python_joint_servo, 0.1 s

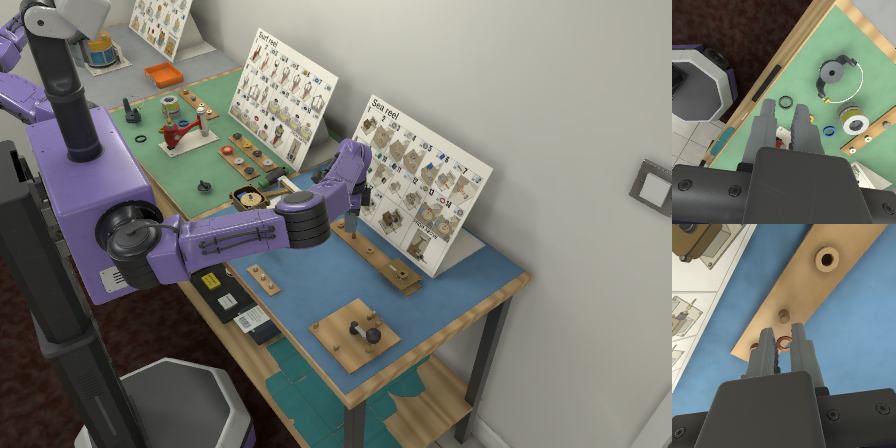R joints 99 25 68 75 -51 -88 111, 588 -126 50, 0 1 -100, -62 -78 -1, 16. L joints 77 128 118 90 -30 -137 140, 168 696 256, 0 0 -100, 84 54 0, 17. Torso joints 715. Base. Camera -10 -1050 1043, 38 64 -67, 86 -51 0
right.servo_j([1.722, 0.432, 1.181, 1.305, -0.896, -1.535, 1.935])
right.gripper.move(0.016)
left.servo_j([1.345, 2.228, 2.055, 1.570, -0.525, -2.386, 2.442])
left.gripper.move(0.017)
torso.move(0.715)
base.move(0.000, 0.000, 0.000)

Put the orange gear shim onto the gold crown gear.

right.servo_j([1.813, 0.435, 1.191, 1.496, -0.859, -1.568, 2.119])
right.gripper.move(0.000)
left.servo_j([1.344, 2.227, 2.056, 1.568, -0.525, -2.387, 2.443])
